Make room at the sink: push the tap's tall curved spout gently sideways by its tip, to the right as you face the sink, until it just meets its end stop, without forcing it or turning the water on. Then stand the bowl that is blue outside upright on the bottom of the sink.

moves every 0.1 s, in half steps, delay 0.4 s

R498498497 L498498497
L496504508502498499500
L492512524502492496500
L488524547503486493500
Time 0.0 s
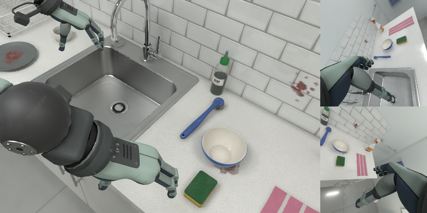C548 R495596297500600500599500510081t513490603i518589604m503590605r489590602e433556241 L453607397500600499401500489081t513510603i518411604m503411605r489410602e413552337

L484534566503480491500
L480544583505476489500
L479548591508474487500
L479550595508472487500
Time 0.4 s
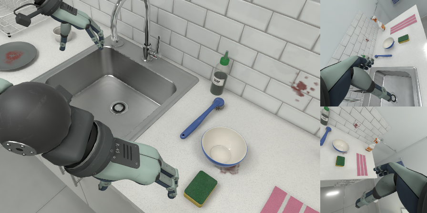C548 R495596297500600500599500510081t513490603i518589604m503590605r489590602e433556241 L453609400502600500401502485081t513510603i518411604m503411605r489410602e413552338

L479552595508472487500
L477552596507472486500e508524574
L477550596507472486500
L477550596508472487500
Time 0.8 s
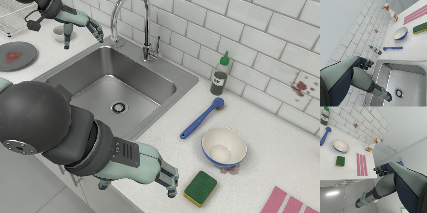C548 R495596297500600499599500510081t513490603i518589604m503590605r489590602e433556241 L449620421510599506407511466081t513510603i518411604m503411605r489410602e415554352

L479550595508472487500e512542573
L481552594508472487500e521550572
L485552594507470486500e512552569
L500550579507474488500
